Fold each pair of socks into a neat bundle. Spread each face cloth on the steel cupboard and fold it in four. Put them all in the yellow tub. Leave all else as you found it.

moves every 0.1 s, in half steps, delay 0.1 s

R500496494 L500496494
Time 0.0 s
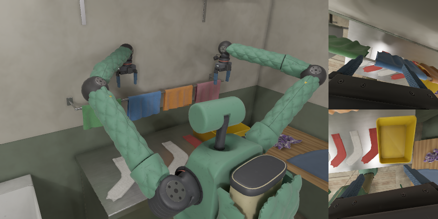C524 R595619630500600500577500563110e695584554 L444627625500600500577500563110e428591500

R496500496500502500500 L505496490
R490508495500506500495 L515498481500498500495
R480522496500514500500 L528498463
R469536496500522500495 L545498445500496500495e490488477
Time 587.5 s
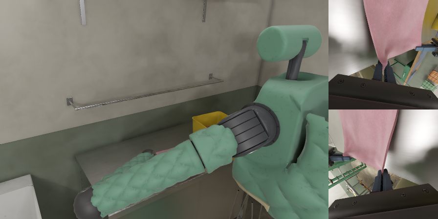C524 R562732556457575450554566552003e712670597 L520732529563576519570435528007e449657400

R517518474497500497500 L514518474
R511512482497502497500 L509512483499500499500
R505506493 L506506492499500499500
L503504497
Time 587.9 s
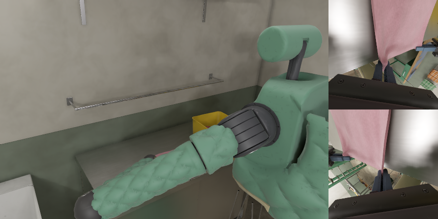C524 R566736551459575448556566550003e714672595 L523736523564575517569434530007e450659397

hold
hold
hold
hold
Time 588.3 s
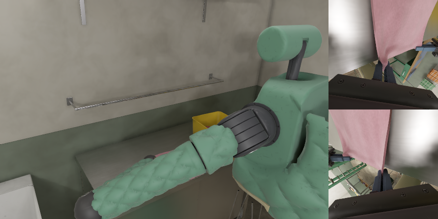C524 R566736551459575448556566550003e714672595 L523736523565575516569434530007e450659397

R503502497 L503502497
R503504497
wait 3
R503502494 L506502492
R507502490 L509502486
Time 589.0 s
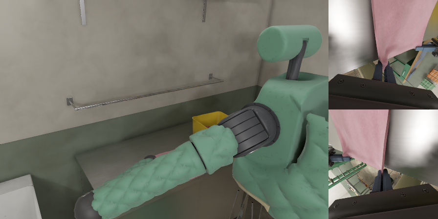C524 R566736551459575448556566550003e714672595 L523736523565575516569434530007e450659397

R509502489 L512502483
R507502490 L511502485
R505502493
L502502496
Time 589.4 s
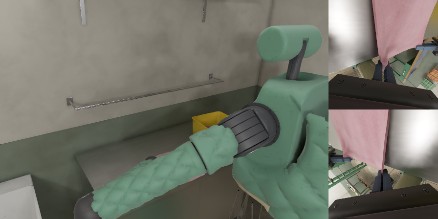C524 R567736549459575448556566550003e715672594 L525736520565575516569434530007e450659395

hold
hold
hold
R503498497500500500517 L500498497500500500513
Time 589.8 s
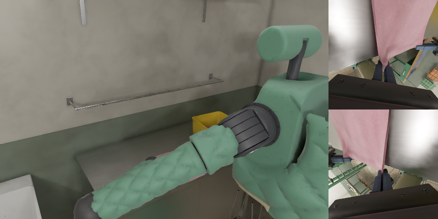C524 R567736549459575448556566550003e715672594 L525736520565575516569434530007e450658395

R504496499 L500496497
hold
L500500497
R506500500 L497500494
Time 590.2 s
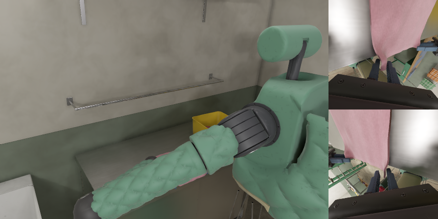C524 R567736549459575448556566550020e715671594 L525736520565574516568434530020e450658394

R511500503 L489500491
R519500509 L479500484
R529500514501498501505 L470498476501500501504e496490501
R533494515506496500500 L466496472503504506500
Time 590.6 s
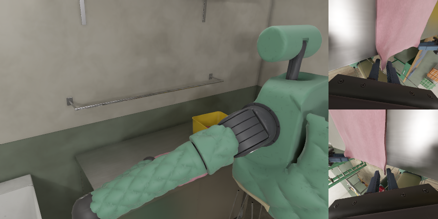C524 R570735551459575448556566550020e717670594 L522735518565574516568434530020e450657392

R533490515510492499500 L466492472504508510500
R528490510518486499500 L475490476506514516500
R521490505524482500503 L484488482508520523504
R511492498527478497500 L493490490510522526500
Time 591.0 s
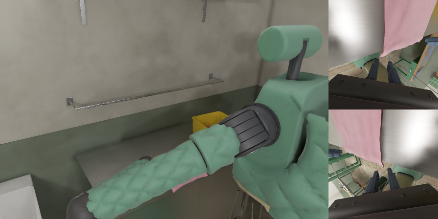C524 R577733554463581454551559563028e721664596 L515733512557581514578441520028e448650387

R506492495530478497500 L502492493512522527500
R503494492530478497500 L506496495510522529500
R505496490530476497500 L507494496510524529500
R502494490531476498500 L507494496512524527500
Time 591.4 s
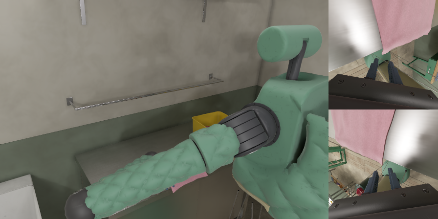C524 R577731553471589465541545580028e718664598 L515731512544589513589455504028e447649389

R502496490531478498504 L507496496512522527504
R502496490528478498500 L509496498510522529500
R502498490530476497500 L507498499510524529500
R500500492531476498500e450510516 L507500499510524529500e496504539
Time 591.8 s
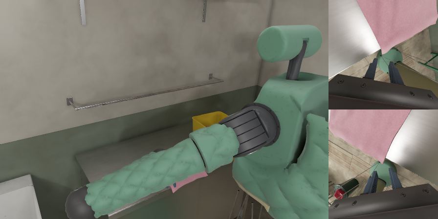C524 R577730551476596483524523594032e711666600 L516730512525596514596478483032e446649393

R500500492530478497500 L507500499512522527500
R499500493530478497500 L507500499512522527500
R499502493528476498504 L507502499512522527504
R499502493528476498500 L507502499510522529500
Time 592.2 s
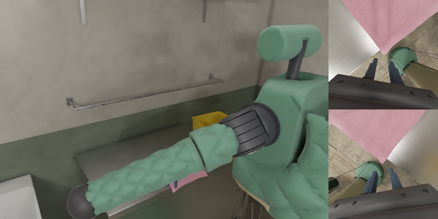C524 R577730550479598500507501600036e704668602 L517730512508598520594499466036e446650396

R498502491531478498500 L508502500510524529500
R496504493531478498500 L510502502512524527500
R496506493528476498500 L508504500512522527500
R495506491530476497500 L508506500510522529500
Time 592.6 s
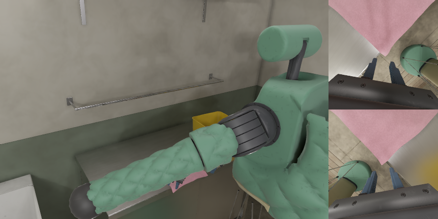C524 R576730549478596518490479597036e697671602 L519730512492596528585521451036e447652399

R495506491531478498500 L510506502510522529500
R492506491531478498500 L511506503512524527500
R493506493530476497504 L513506502512524527504e500508530
R492506491528476498500 L513508502512522527500
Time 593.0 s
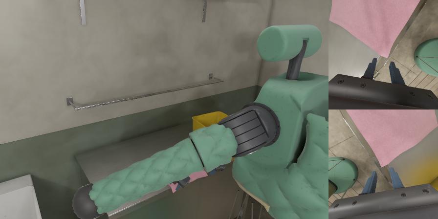C524 R574731548475591533476461589036e691674602 L520730513480591536571539442036e448655401

R492508491530478500500 L511508503512522527500
R493510490528478498500 L511508503509522527500
R493508490527480497500e460500510 L511508503510520526500
R493508493521484499500e466494510 L510508502508516520500
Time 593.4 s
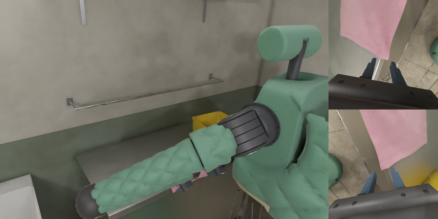C524 R572732546469583547462444574040e685676602 L522732514470583547552556435040e449658405

R496506496514490501500 L508508500505510512500
R500504497 L506504500503504506500
R503502497501498499500
hold
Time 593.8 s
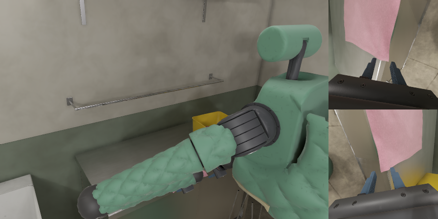C524 R571733546466579552457438566040e680677602 L523732515466579552543562434040e450660406

hold
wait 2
R501506499 L503508497
R503510500 L504514499500502500504
R503516503 L503522500
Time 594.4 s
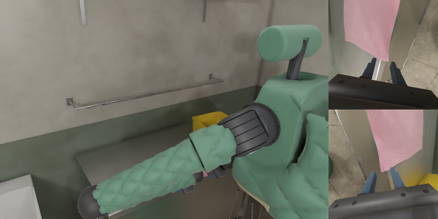C524 R571733546467579552457438566040e680677602 L523733514466579552543562434040e450660406

R500522506 L501528501
R497526511 L501532504
R495526515 L498530510
R492522518 L492520515
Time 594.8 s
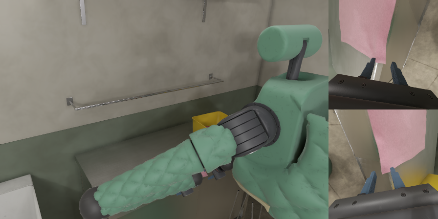C524 R570737548467579552457438566040e681677602 L522739516467579552543562434044e451662406

R492516518 L488512519
R492508512 L489506518e493490528
R495504507501500501489 L495502513500500500487
L500498506
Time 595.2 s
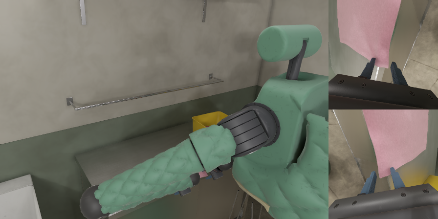C524 R568740552467579552457438566040e682676602 L520741520467579552543562434044e451662408

R503500500500500500476 L501496499500500500490
R501498499 L501494499500500500490
R501496499500500500492 L501494499499500501490
R501498499500500500492 L503496500499500501490
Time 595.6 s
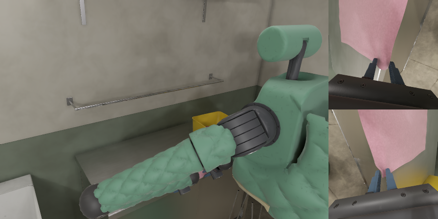C524 R568739552466579552457438566007e682676602 L519739520467579552543561434021e450661409

R501500499 L503498500500502500490
L503500500500502500490
L503502497500500500490
L503502497501500501495
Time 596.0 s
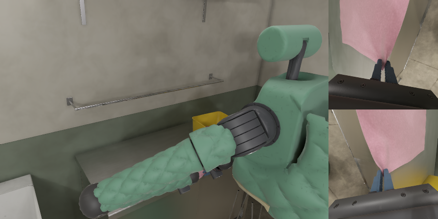C524 R568739552466579552457438566006e682676603 L519739520467579552542561433009e450661409

hold
hold
hold
hold
L503506497499500499490
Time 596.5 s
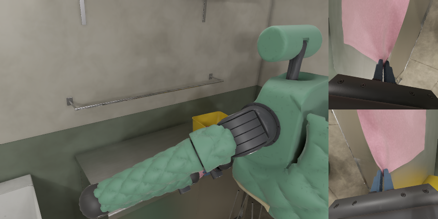C524 R568739552466579552457438566007e682676603 L519738520466578553542562434005e450661409

hold
L504506496497500500500
hold
R501500499 L503504497
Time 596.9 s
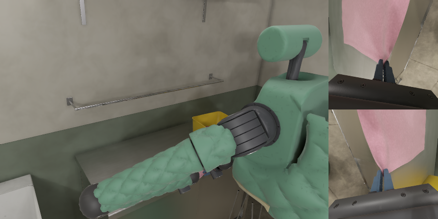C524 R568739552466579552457438566006e682676603 L519738521467578553542562434004e450661409

R501494501 L500500500
R498488504499500499500 L498490504497500500500
R495478510496500498500e487478518 L495480510496498498500
R489470515496500498500e485472522 L492472515494498497500
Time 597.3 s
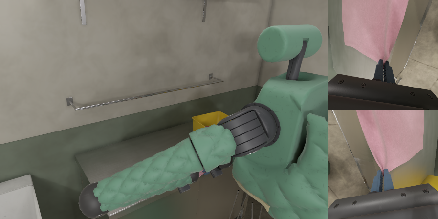C524 R567737553467579551457439567006e681675603 L519737521467579551543561433004e450660409

R488466519494500497500e486470524 L491468519493500495500
R488464522492500494500 L488466522490500495500
R486464524488500492500 L486466524488500492500
R485466525488500492500 L486466524486500491500
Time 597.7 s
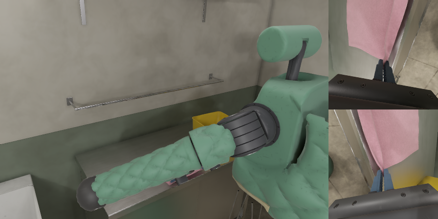C524 R564729558470583547455444570006e680670607 L516730526469583546545555430004e447656413

R485468525488500492500 L485468525486500491500
R483470526486500491500 L483470526485500492500e486464543
R480470529486500491500 L483472529485500492500e487464545
R482474530485500489500 L483474529483500491500e490468545
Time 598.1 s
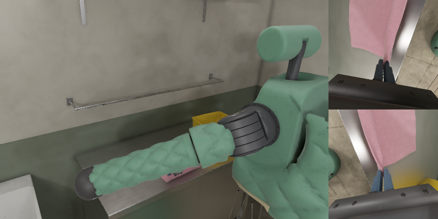C524 R559721565476590537452456575006e678662612 L511722532476590536549544424004e443647419

R482478530481500488500 L482478528481500488500e491470546
R480480529479500486495 L482480528476500486500
R480478529478500485500 L483478529475500485500
R480480529476500486500 L483480529475500485500
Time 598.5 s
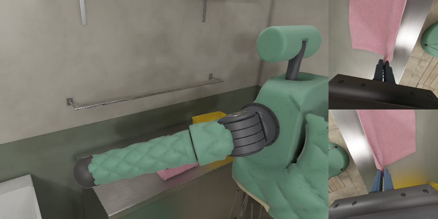C524 R556717570484595525448470580005e677657615 L507718538483596524552529420004e441642425

R480482532476500486500 L480482529478500485500
R480486532475500485500 L482486530476498486500
R479490533475500485500e460484510 L480490532475498485500
R477498534475500485500 L479498533475500485500
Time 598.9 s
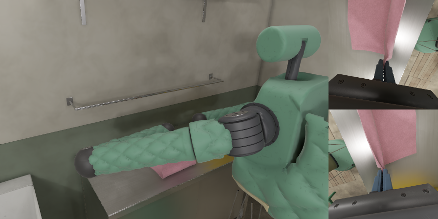C524 R550713579496600505446493584003e672652618 L503714546496600505555506416004e441637435

R477504534478500485500 L479506533478500485500
R479512533478500485500 L480512532476500486500
R479516530479500486500 L482516530479500486500
R480520532481500488500 L480520529479500486500
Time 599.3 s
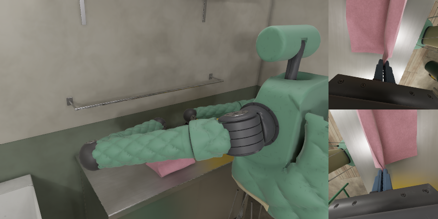C524 R546714585506599491446511584003e668651618 L498715552505599490554489417004e442636442

R479522530481500488500 L482524528479500486500
R480524529482500489500 L482524528481500488500
R480526529482500489500 L482526528482500489500e531520578
R480526529486500491500 L482528528485500492500
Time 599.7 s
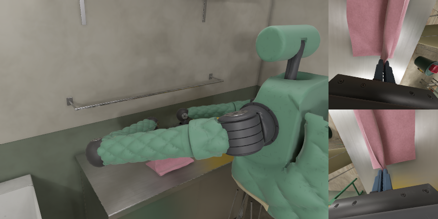C524 R541719592514596477448527581003e662653618 L494720559515596476552472420004e445639451

R480528529490500493500 L482530528489500494500
R482532528492500494500 L482532525490500495500
R482534528492500494500 L482534525490500495500
R482534528492500494500 L483534526492500494500
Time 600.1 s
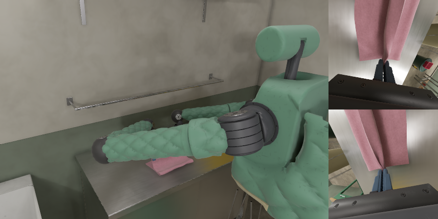C524 R536726600520593468450538578002e653656616 L489728566521592467551461423004e450642462

R481536526493500495500 L482534525492500494500
R483536526493500495500e428514484 L484534523493500495500
R486530521494500497500 L486532521494500497500
R488524517496500498500 L489526515496500498500
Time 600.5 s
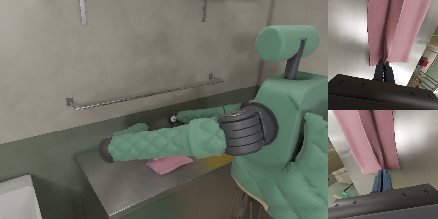C524 R533733605523590463451544576002e648657615 L486734571524590463549456425004e453645467

R493516510499500499500 L493518510497500500500
R496510504 L497510506
hold
hold
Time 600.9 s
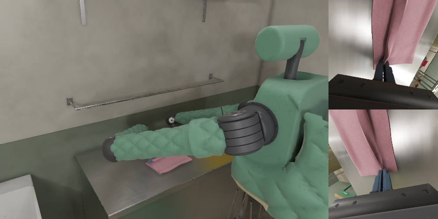C524 R531736607524589462452545575002e645658614 L484737573525589461549454426004e456647471

hold
R499500501500500500516 L497496500499500499514
R500498503 L499490501
L499492501
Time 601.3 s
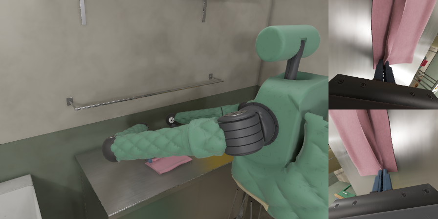C524 R531735608524589462452545575013e644658614 L484736573525589461549454426011e456647471

R500500500
R494500505 L498500504
R490498512500498500505 L492498512501500501505
R482490525 L485490525504502502500e532500558
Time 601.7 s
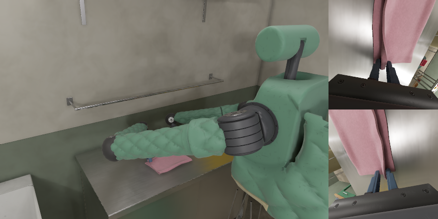C524 R530735609524589462452545575023e644658614 L483735574525589461549454426023e456646472

R477482534504500502500 L480482532506502503500e532494561
R481464526511500506500 L483464526511500506500e520490542
R491452514515498511506 L492450515515498511506e506486521
R497454503514488512500 L501454501515488513500e501490510
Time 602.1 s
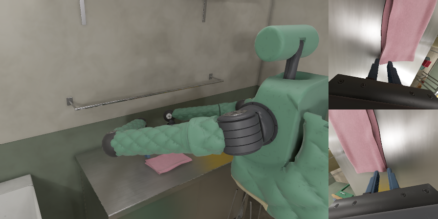C524 R526728615521592468449538577029e642653616 L479728581521592468551462423029e454641473

R501470499508476512503 L512470495511476512503
R499480496505468512500 L519480494508468509500
R500488497504466510504 L526488493505466509504
R500490497502466511500 L534490490505464509500
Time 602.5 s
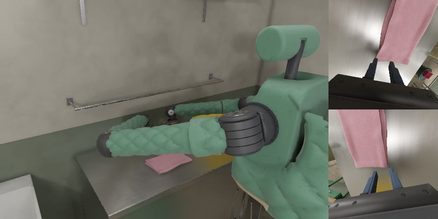C524 R526723615519595476433531568036e644650617 L482723580519595477566470431036e451639468

R500490497501466510503 L543490488505464509503
R503490494502466509500 L549492485505466509500e510514510
R503490492504464510504 L553492484505464509504
R505494493502464511500e473496498 L552494485505464509500
